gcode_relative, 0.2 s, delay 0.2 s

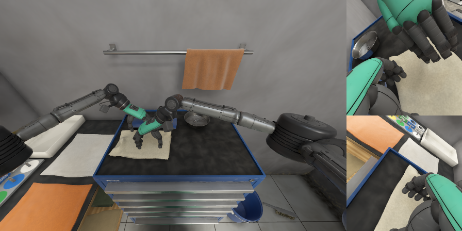R 407 98 183, -9 0 -100, 2 100 0, 70, tips 14 5 125, 21 89 126, 4 89 125, -12 90 122, -27 90 109. L 519 165 167, -8 0 -100, 1 100 0, 70, tips 15 -4 125, 21 -89 125, 4 -90 125, -13 -90 122, -28 -91 109. Base. Head 0 36. Camera 100 0 580, 79 0 -61, 0 -100 0

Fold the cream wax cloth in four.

T1 G91 G1 X1.4 Y16.1 Z-7.3
T2 G91 G1 X0.2 Y-4.7 Z-2.8 A0.0 B0.0 C0.0 S70.1
